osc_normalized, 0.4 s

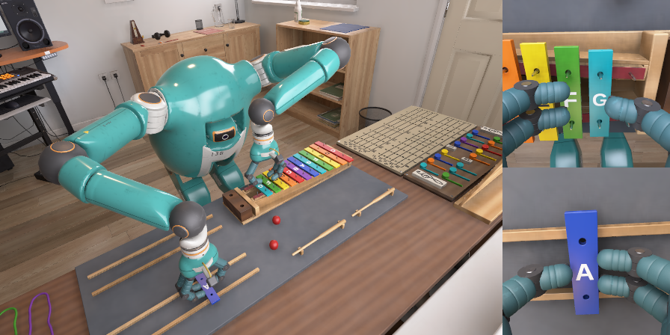R 530 -357 20, -1 0 -100, -9 -100 0, 19, tips 0 -20 130, 12 16 131, -12 16 131. L 388 -30 94, 0 1 -100, -16 -99 -1, 27, tips 0 23 130, 12 -21 131, -12 -20 131. Base. Camera 956 -511 662, -66 49 -57, 64 77 -7

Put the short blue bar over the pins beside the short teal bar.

[0.001, 0.001, 0.001, 0.000, 0.000, 0.000, 0.97, 0.000, 0.108, -0.057, 0.000, -0.088, -0.054, 0.000, -0.093, -0.044, 0.468, 0.340, -0.037, -0.003, -0.001, -0.716, 0.54, 0.000, 0.000, 0.000, 0.000, 0.000, 0.000, 0.000, 0.000, 0.000, 0.000, 0.000, 0.000]
